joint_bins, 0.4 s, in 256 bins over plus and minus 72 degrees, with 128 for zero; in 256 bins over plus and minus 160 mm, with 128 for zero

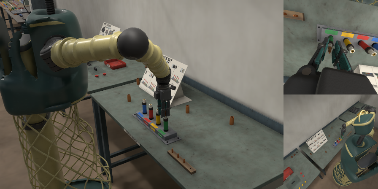R joints 117 51 39 125 87 56 55, 579 -259 154, 0 0 -100, -20 98 0, 21. Torso joints 824. Base. Camera 252 -1682 957, 13 89 -43, 98 -17 -5

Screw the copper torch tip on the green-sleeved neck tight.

130 128 126 127 130 127 49 49 125 128 128 128
